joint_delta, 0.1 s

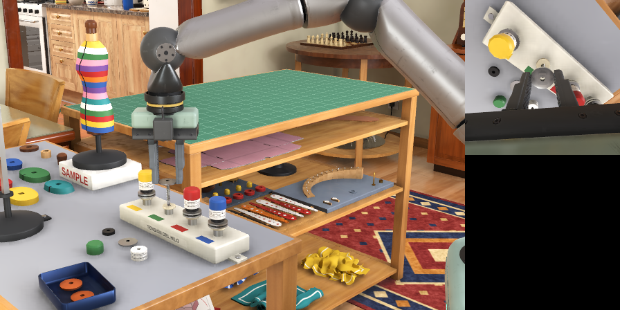R joints 24 45 52 79 -35 74 -75, 628 70 101, 0 0 -100, -97 -26 0, 31. Torso joints 392. Base. Camera 207 1084 465, 27 -92 -29, -96 -28 0

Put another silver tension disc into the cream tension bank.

R500502498504498494502469 B500500500
